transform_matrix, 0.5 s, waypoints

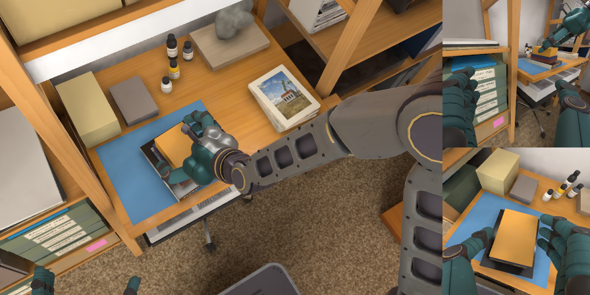R 687 -29 116, 68 17 -71, 35 -93 12, 121, tips 0 -76 232, 37 73 235, 0 74 235, -37 73 235. L 487 354 54, 82 -57 -7, -57 -82 3, 202, tips 0 120 232, 37 -117 234, 0 -117 234, -37 -117 234. Camera 243 171 1173, 33 -26 -91, -51 -86 6
right matrix: 0.641 0.350 0.683 0.687 0.328 -0.930 0.168 -0.029 0.694 0.116 -0.711 0.116; gripper: 0.121; thumb: 0.000 -0.076 0.232; index: 0.037 0.073 0.235; middle: 0.000 0.074 0.235; ring: -0.037 0.073 0.235
left matrix: 0.078 -0.568 0.819 0.487 -0.012 -0.822 -0.569 0.354 0.997 0.035 -0.071 0.054; gripper: 0.202; thumb: 0.000 0.120 0.232; index: 0.037 -0.117 0.234; middle: 0.000 -0.117 0.234; ring: -0.037 -0.117 0.234

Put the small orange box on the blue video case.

right matrix: 0.641 0.349 0.683 0.675 0.328 -0.930 0.168 -0.069 0.694 0.116 -0.711 0.186; index: 0.037 0.073 0.234
left matrix: 0.077 -0.568 0.819 0.487 -0.013 -0.822 -0.569 0.353 0.997 0.033 -0.070 0.055
